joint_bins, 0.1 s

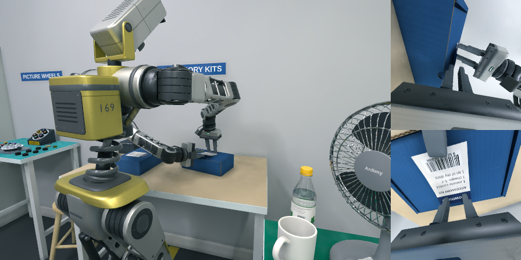R joints 86 10 -112 58 88 -61 55, 585 -76 87, 21 -1 -98, 6 100 0, 31. L joints 51 11 -105 90 -36 -73 19, 481 -68 94, 95 -28 -17, 17 -1 99, 12. Torso joints 430. Base. Camera -439 -567 415, 85 49 -19, 50 -87 -1

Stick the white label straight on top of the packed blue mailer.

128 128 128 128 128 128 128 72 127 130 123 136 126 120 129 74 128 128 128 128
